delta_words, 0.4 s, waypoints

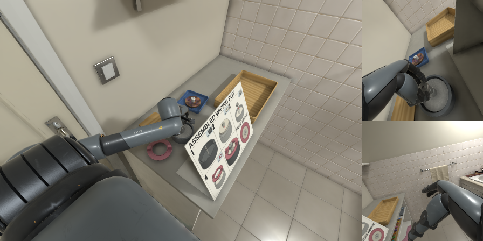R 499 316 85, -24 61 76, 89 -18 42, 96, tips 17 -13 122, 29 106 123, 6 107 125, -18 107 121. L 5 599 497, 1 100 1, -31 1 -95, 25, tips 17 -26 123, 25 -67 125, 6 -67 125, -13 -42 59. Base. Head 38 49. Camera 695, 0 76 65, 100 0 0

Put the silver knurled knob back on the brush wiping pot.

R right 0 L right 2 down 4 tipleft 1 close 15t501491498i500506498m500503499r500500498 B500500500
